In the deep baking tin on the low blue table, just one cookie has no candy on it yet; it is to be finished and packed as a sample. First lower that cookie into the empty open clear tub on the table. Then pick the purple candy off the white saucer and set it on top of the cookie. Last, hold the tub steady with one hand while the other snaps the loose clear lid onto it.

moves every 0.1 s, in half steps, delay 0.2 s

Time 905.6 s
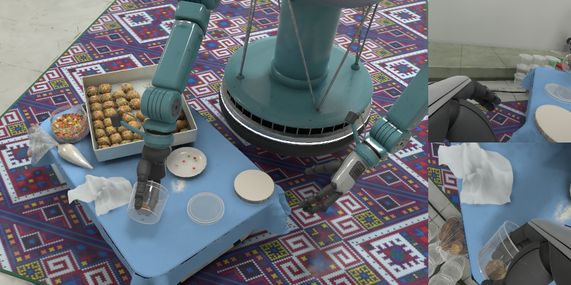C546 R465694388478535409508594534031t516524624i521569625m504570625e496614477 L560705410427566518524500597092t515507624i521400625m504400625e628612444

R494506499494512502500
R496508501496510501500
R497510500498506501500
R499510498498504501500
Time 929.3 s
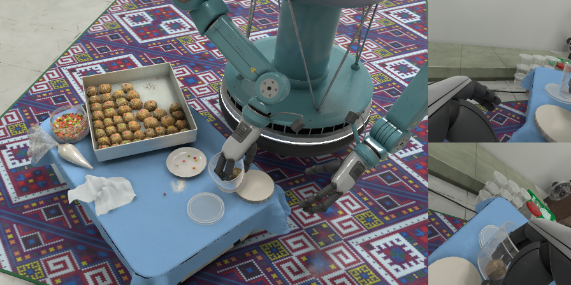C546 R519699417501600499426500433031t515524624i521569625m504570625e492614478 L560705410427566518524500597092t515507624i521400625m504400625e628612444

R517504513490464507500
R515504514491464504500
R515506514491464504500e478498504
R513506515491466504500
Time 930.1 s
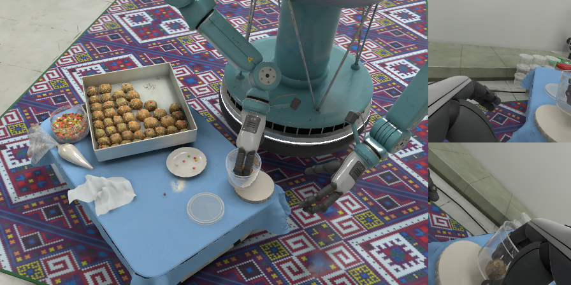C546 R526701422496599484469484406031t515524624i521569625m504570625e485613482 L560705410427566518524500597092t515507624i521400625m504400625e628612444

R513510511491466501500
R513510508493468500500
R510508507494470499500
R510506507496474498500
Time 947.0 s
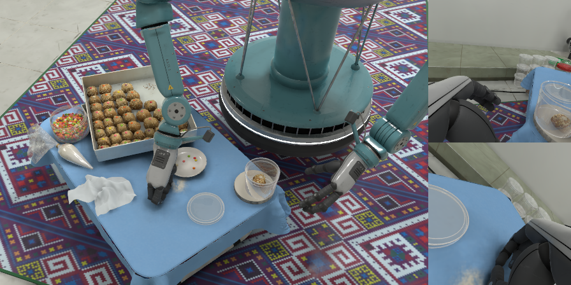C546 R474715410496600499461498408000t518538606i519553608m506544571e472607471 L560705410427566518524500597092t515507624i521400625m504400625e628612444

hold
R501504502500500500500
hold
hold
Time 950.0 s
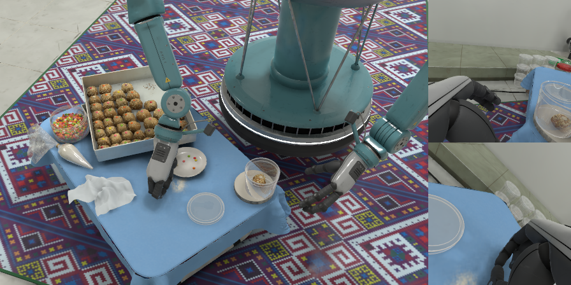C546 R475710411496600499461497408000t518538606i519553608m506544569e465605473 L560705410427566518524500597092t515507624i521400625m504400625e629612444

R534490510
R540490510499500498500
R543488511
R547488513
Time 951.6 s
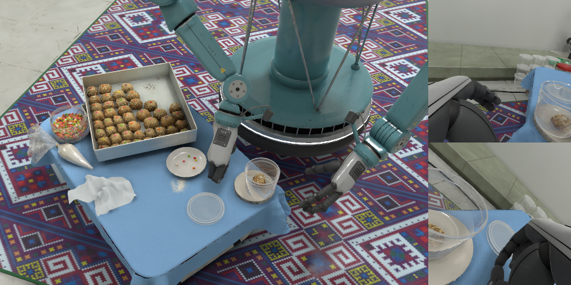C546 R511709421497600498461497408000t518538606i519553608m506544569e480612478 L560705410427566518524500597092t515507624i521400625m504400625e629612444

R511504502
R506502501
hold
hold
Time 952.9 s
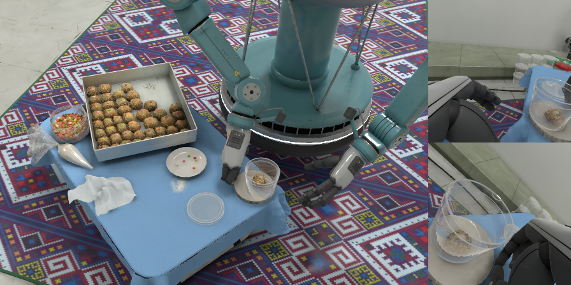C546 R517711421496600499461498408000t518538606i519553608m506544569e487613477 L560705416427566518524500597092t515507624i521400625m504400625e630612447

R503502498 L499500523
R500506500 L500500520
L499500516
L500500510
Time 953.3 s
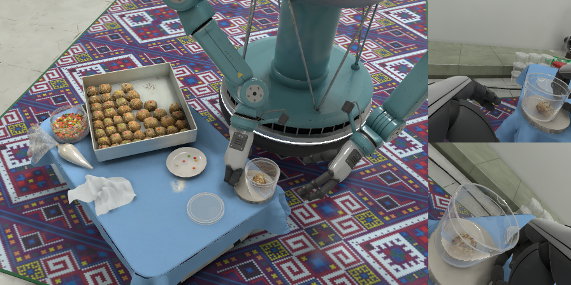C546 R518711421496600499461498408000t518538606i519553608m506544569e488613476 L560705421427566518524500597092t515507624i521400625m504400625e631612451

L501500504
hold
hold
R500504500
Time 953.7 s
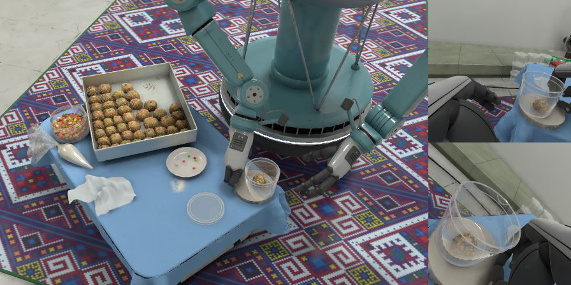C546 R518711421497600499461498408000t518538606i519553608m506544569e488613476 L560705422427566518524500597092t515507624i521400625m504400625e632613452

R500506500
hold
hold
hold
hold
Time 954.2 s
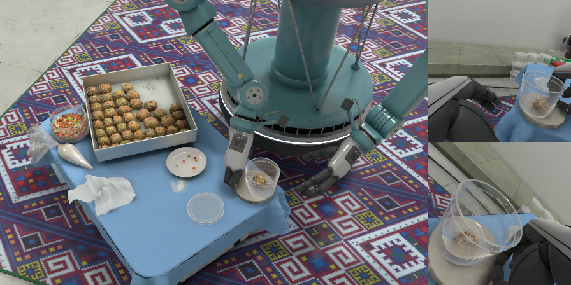C546 R518712421496600499461498408000t518538606i519553608m506544569e489613476 L560705422427566518524500597092t515507624i521400625m504400625e632613452

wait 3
Rt500501500i500499499
Rt500499500i500499500
Ri500501500
Rt500498500i500502500
Rt500497500i500503500
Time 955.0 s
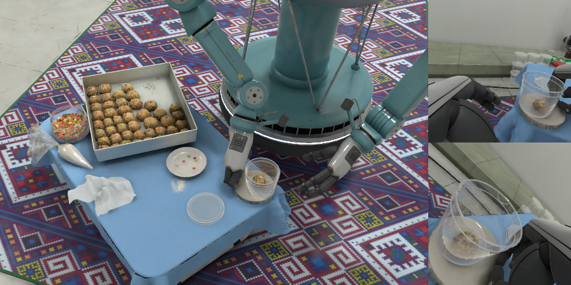C546 R518712421496600499461498408000t518537606i519553608m506544569e489613476 L560705422427566518524500597092t515507624i521400625m504400625e632613452

Rt500497500i499504500
Rt500498500i499504500
Rt501500500i499504500
Rt500501500
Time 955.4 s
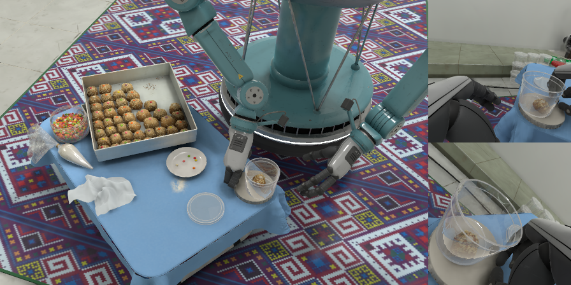C546 R518712421496600499461498408000t517535606i519556608m506544569e489613476 L560705422427566518524500597092t515507624i521400625m504400625e632613452

Ri500500501
Ri500499500
hold
Ri500499500
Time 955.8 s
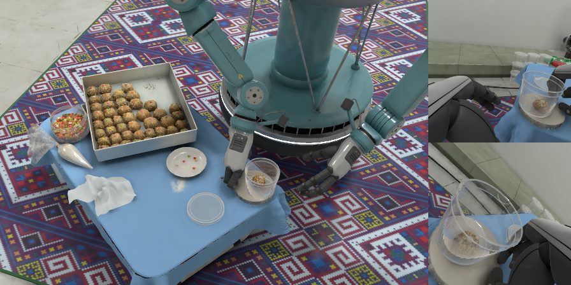C546 R518712421496600499461498408000t518535606i518558608m506543569e489613476 L560705422427566518524500597092t515507624i521400625m504400625e632613452

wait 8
R500498500500502500500
R500496500
R500494500i500502500m500500502
R500492500
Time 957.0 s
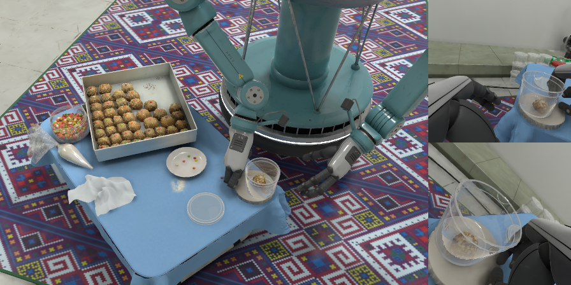C546 R518712421497600499461498408000t518535606i518557608m506543569e489613476 L560705422427566518524500597092t515507624i521400625m504400625e632613452

R500492500m500500502
R498490501m500500502e488496497
R497490502m500500502
R494490502t500499500m500500502
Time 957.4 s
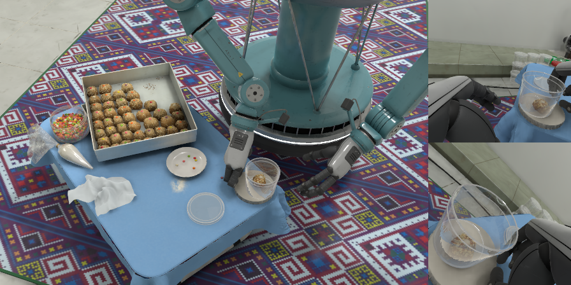C546 R518710421496600499461498408001t518535606i518559608m506543571e487612476 L561705422427566518524500597092t515507624i521400625m504400625e632612452

R494492505m500500502
hold
hold
hold
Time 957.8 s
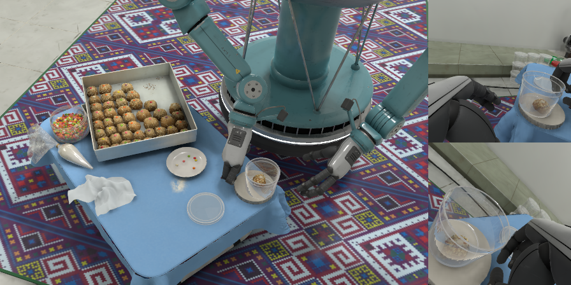C546 R517708421497600499461498408002t517535606i518560608m506543574e484612477 L560705422427566518524500597092t515507624i521400625m504400625e631612452

R494500502
R486498505
R476496508
R470496510
R468500511
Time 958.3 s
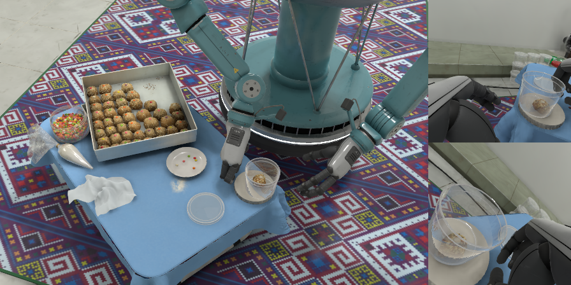C546 R515708422496600499461498408002t517535606i518560608m506543574e482612478 L560705422427566518524500597092t515507624i521400625m504400625e631612452

R471504511
R477512509
R486516505
R492516503
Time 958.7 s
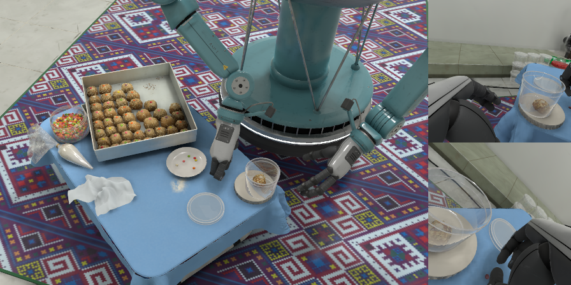C546 R509708424496600499461498408002t517535606i518560608m506543574e478611480 L560705422427566518524500597092t515507624i521400625m504400625e631612452

R498512501
R500508500
hold
hold
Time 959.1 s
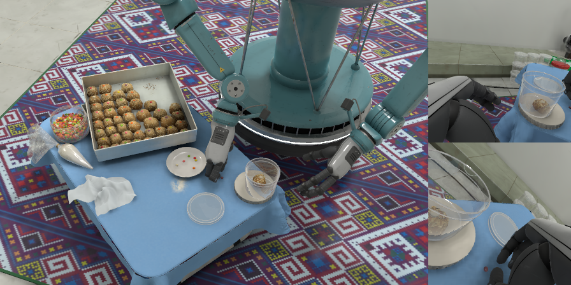C546 R508711425496600499461498408002t517535606i518560608m506543574e479611480 L560705422427566518524500597092t515507624i521400625m504400625e631612452

hold
R506504498
R511508495
R509510496
R503510498
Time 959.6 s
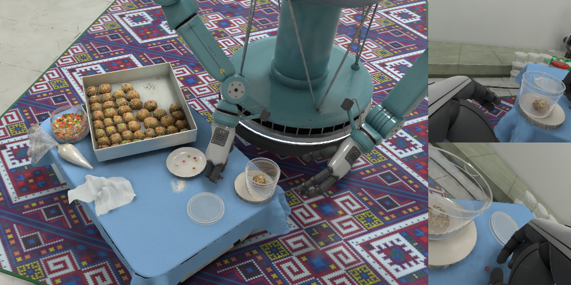C546 R508712425497600499461498408002t517535606i518560608m506543574e481612479 L560705422427566518524500597092t515507624i521400625m504400625e631612452

R500510500
R502508499
hold
R500502500
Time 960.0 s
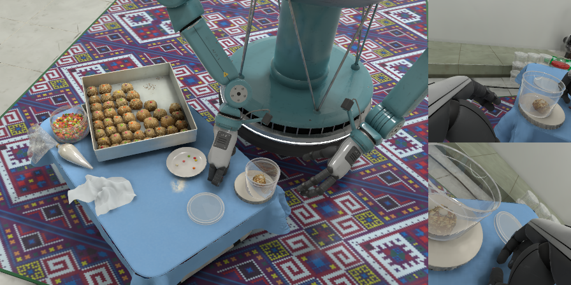C546 R509714424496600499461498408002t517535606i518560608m506543574e484612478 L560705422427566518524500597092t515507624i521400625m504400625e631612452

R498502501
hold
hold
R500500500
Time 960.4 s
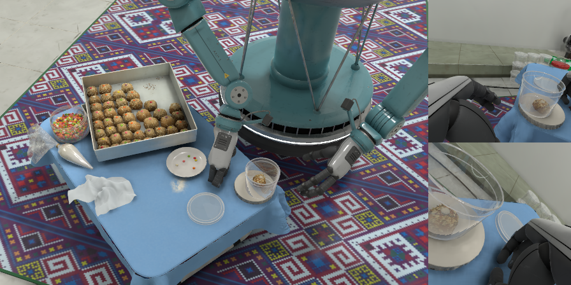C546 R509715424497600499461498408002t517535606i518560608m506543574e484612478 L560705422427566518524500597092t515507624i521400625m504400625e631612452

hold
hold
R500502500
R499506498
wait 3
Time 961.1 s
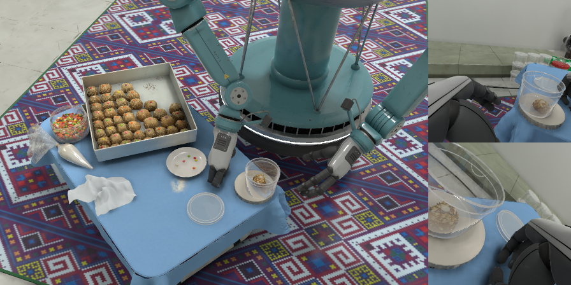C546 R509715424496600499461497408002t517534606i518559607m506543574e485612478 L560705422427566518524500597092t515507624i521400625m504400625e631612452

hold
Ri499501500
hold
hold
Rt500504500i500496500
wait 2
Rt500502500i500496500
Ri500496500
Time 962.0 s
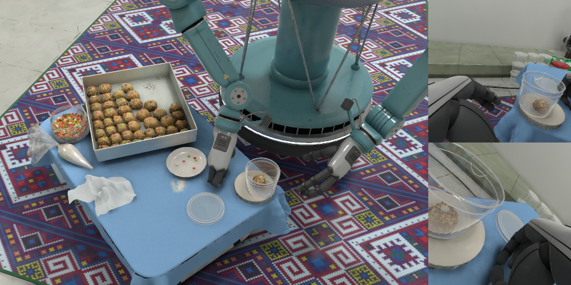C546 R509715424496600499461497408000t517538606i519556607m506543574e485612478 L560705422427566518524500597092t515507624i521400625m504400625e631612452

Rt500498500i500496500
R501502502t500499500i500499500
Rt500500499m500500498
Rt500502499i500499499m500500497
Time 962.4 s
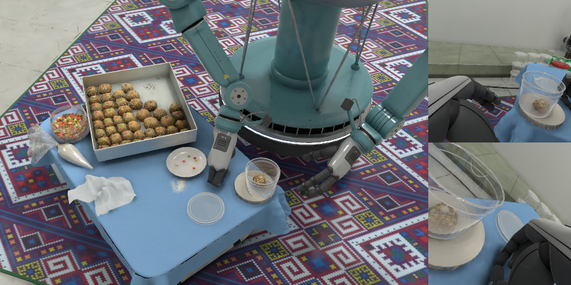C546 R509715424496600499461497408000t517537606i519554608m506543574e485612478 L560705422427566518524500597092t515507624i521400625m504400625e631612452

hold
Ri500499500m500500497
hold
hold
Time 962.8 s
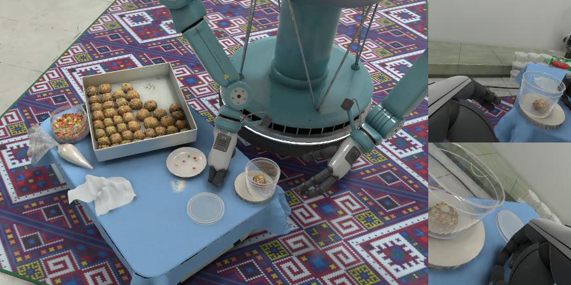C546 R509715424496600499461497408000t517538606i519554607m506543571e485612478 L560705422427566518524500597092t515507624i521400625m504400625e631612452

hold
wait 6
R501502502499498498500
hold
R501500502
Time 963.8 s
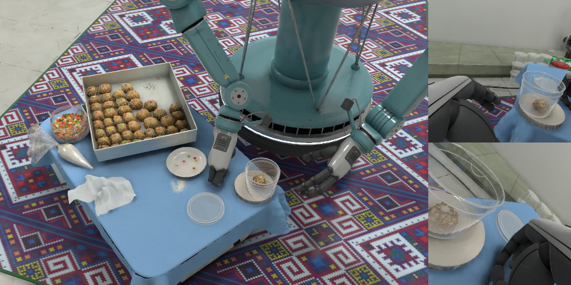C546 R509715424497600499461497408000t517538606i519554607m506543570e484612478 L560705422427566518524500597092t515507624i521400625m504400625e631612452

R500498500
hold
R499494498
R500490500
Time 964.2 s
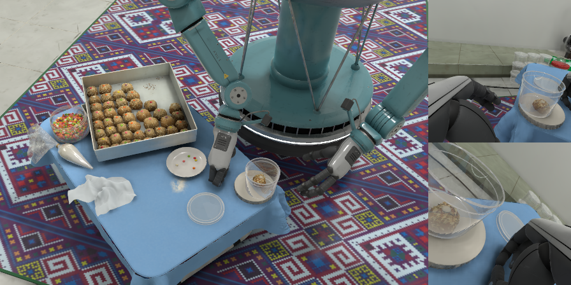C546 R509715424497600498461497408000t517538606i519554608m506543570e484612478 L560705422427566518524500597092t515507624i521400625m504400625e631612452

R500488500
R500488500e486498498
R500488500
R500488500
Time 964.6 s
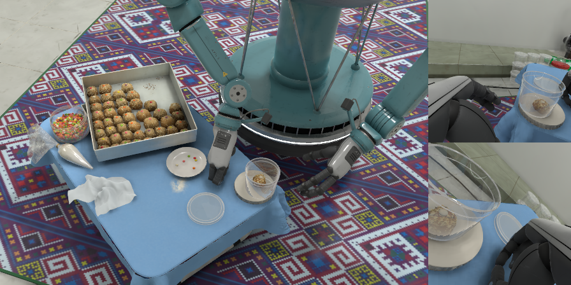C546 R509713424497600498461497408000t517538606i519554608m506543570e481612479 L560705422427566518524500597092t515507624i521400625m504400625e631612452

R500490500
R500494500
hold
hold
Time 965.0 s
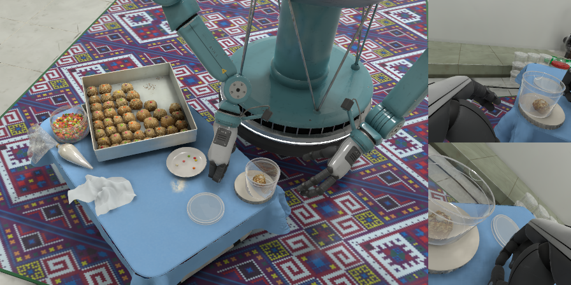C546 R509711424497600498461497408000t517538606i519554608m506543570e479611479 L560705422427566518524500597092t515507624i521400625m504400625e632612452

hold
R502500499
R506500498
R510500497
R514500495
